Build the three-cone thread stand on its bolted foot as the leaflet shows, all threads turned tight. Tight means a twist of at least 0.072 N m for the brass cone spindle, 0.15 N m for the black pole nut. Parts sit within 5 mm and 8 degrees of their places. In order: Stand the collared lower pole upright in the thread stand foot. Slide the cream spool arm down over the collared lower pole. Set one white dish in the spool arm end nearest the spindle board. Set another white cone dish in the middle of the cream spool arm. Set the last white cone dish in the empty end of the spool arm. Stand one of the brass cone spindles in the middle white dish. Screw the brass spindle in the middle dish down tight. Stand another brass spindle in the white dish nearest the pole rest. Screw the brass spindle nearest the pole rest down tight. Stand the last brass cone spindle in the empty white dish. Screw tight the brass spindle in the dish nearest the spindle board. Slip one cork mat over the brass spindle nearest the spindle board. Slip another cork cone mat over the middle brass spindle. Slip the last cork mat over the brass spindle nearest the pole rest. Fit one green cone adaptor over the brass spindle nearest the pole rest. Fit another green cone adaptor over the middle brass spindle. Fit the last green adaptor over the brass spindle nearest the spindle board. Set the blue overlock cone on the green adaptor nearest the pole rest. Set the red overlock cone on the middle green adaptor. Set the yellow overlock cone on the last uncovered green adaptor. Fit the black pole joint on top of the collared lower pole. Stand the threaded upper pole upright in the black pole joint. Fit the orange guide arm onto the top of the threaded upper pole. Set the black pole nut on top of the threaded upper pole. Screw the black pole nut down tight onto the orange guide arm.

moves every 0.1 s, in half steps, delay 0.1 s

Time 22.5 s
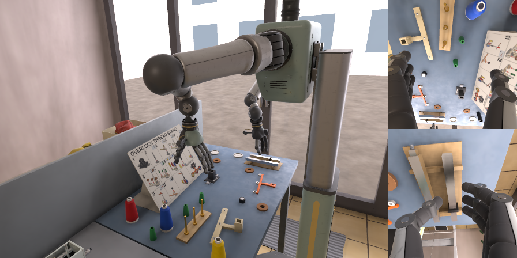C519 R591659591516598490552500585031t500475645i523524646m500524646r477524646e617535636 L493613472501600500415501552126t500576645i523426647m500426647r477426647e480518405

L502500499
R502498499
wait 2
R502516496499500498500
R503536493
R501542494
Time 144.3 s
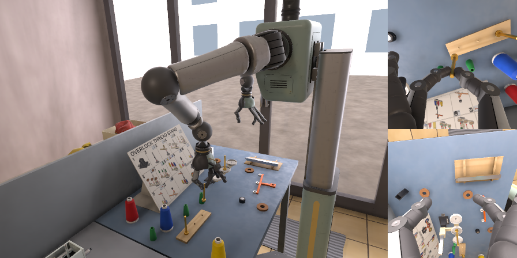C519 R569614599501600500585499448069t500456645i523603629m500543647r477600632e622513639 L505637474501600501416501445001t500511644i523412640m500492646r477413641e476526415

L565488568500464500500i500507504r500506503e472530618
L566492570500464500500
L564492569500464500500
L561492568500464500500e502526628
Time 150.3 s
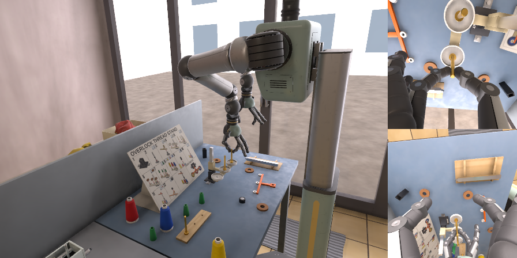C519 R569614599501600499585499448069t500456645i523603629m500543647r477600632e622513639 L543637552499600501417498555002t500511645i523421645m500491646r477422645e493525514

L501500497498600501500e500500500
L501500497498600501500e500500500
L500500496499592503500e498506497
L500500496499558503500
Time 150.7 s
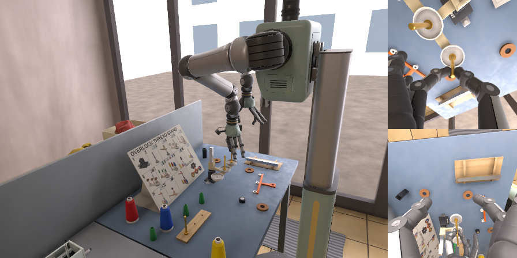C519 R569614599501600499585499448069t500456645i523603629m500543647r477600632e622513639 L543637552499600501477499597002t500511645i523421645m500491646r477422645e494525514

L500500496500522500500m500519491
hold
hold
Lt500491496m500514493
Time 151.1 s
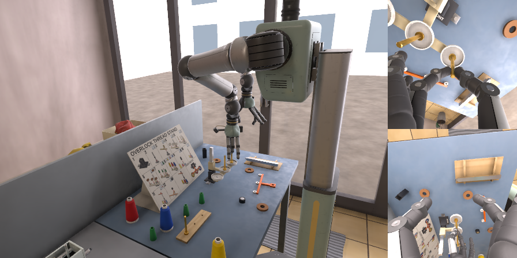C519 R569614599501600499585499448069t500456645i523603629m500543647r477600632e622513639 L542637552499600501503499600002t500511645i523421645m500491646r477422645e493525513

L501500497t500497499m500505498
L501498497t500501500m500499500
L501496497500492500500
L502496496500456500500m500499500
L502498496502416499500t500501500m500499500
L501500497502398499500t500503500i500498499m500497500r500498499
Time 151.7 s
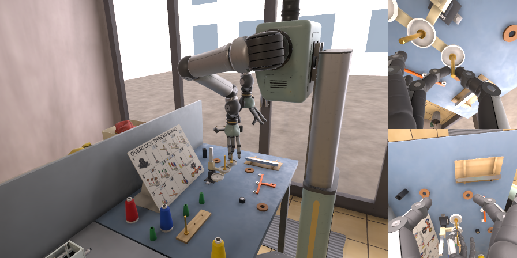C519 R569614599501600499585499448069t500456645i523603629m500543647r477600632e622513639 L543637552499600501489499599006t500514645i523421645m500490647r477422645e493526513

L501500497502394499500t500506500i500491495m500494500r500491495
L501498497502394499500t500506499i500486492r500487493
L501498497502396499500t500503500i500483489r500482489e500516493
L501500497502396499500r500486491e502506499
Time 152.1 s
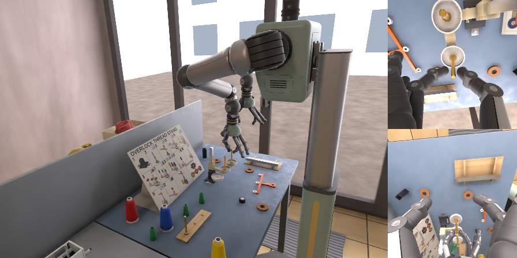C519 R569614599501600499585499448069t500456645i523603629m500543647r477600632e622513639 L543637552499600501422498563015t500518645i523413641m500485647r477415641e492535509

L502498499502394499500t500499500i500491493e502498503
L502498499502392499500i500494495r500494495e501502502
L501498497502394499500i500496496r500495496e501498502
L501500497502396499500e500500500
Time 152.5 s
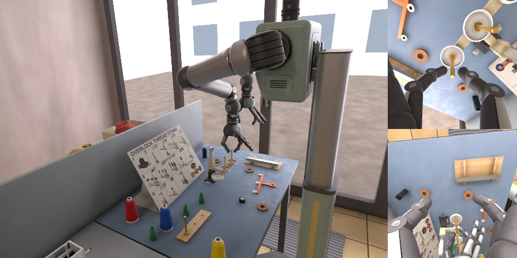C519 R569614599501600499585499448069t500456645i523603629m500543647r477600632e622513639 L543637552499600501401499488017t500519645i523400632m500484647r477401632e492535509

L499498498502394499500i500498498e501498502
L501498497502394499500i500498498e502506499
L501498497502396499500e500500500
L501500497502394499500e500500500
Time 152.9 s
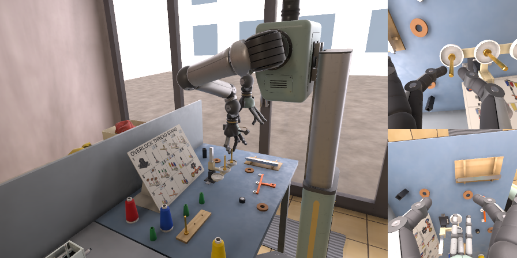C519 R569614599501600499585499448069t500456645i523603629m500543647r477600632e622513639 L543637552499600501439500421017t500518645i523401632m500484647r477398629e492536509

L499498498502394499500e500498500
L501498497502394499500i500497498e499502498
L500498496503402501500
L500500496503440501500i500496496
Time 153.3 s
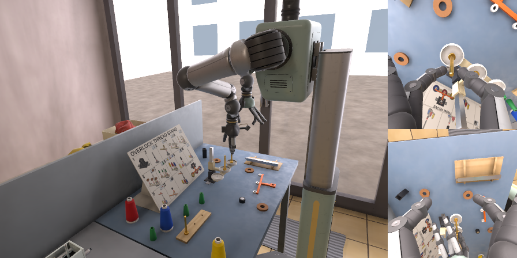C519 R569614599501600499585499448069t500456645i523603629m500543647r477600632e622513639 L542637553499600501514501401017t500518645i523401633m500484647r477398629e492536508

hold
L502498499500498500500
L502498499500500500500
Lt500498500m500502500
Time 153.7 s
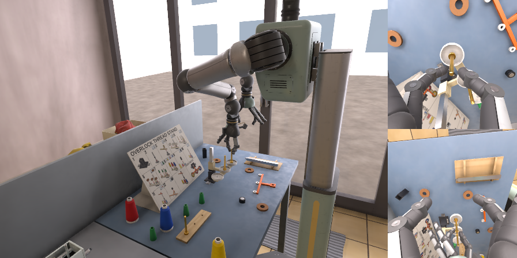C519 R569614599501600500585499448069t500456645i523603629m500543647r477600632e622513639 L542637552499600501540502408017t500518645i523398629m500484647r477398629e492538507

L502498499t500495500m500505500
L504498502t500495500m500505500
L504498502498500501500t500495500m500505500
Lt500495500m500506500
